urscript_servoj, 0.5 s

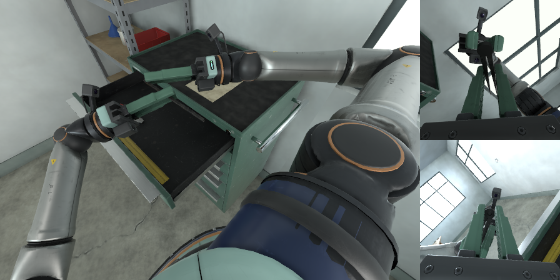R joints 84 95 -93 124 11 31 -61, 421 -212 314, 52 85 2, 60 -35 -73, 17. L joints 45 -11 -40 69 -58 69 -14, 368 -216 297, -44 -86 27, -33 43 84, 16. Torso joints 374. Camera 92 -54 535, 43 -44 -79, -72 -69 0
servoj([1.4662, 1.6528, -1.6195, 2.1580, 0.1894, 0.5333, -1.0561]) # right
rq_move(202) # right
servoj([0.7893, -0.1837, -0.7006, 1.2003, -1.0047, 1.2045, -0.2484]) # left
rq_move(203) # left
set_torso([0.374])

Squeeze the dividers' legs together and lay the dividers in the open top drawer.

servoj([1.4662, 1.6530, -1.6187, 2.1589, 0.1886, 0.5343, -1.0533]) # right
rq_move(255) # right
servoj([0.8073, -0.1692, -0.7422, 1.1760, -0.9062, 1.1985, -0.2336]) # left
rq_move(225) # left
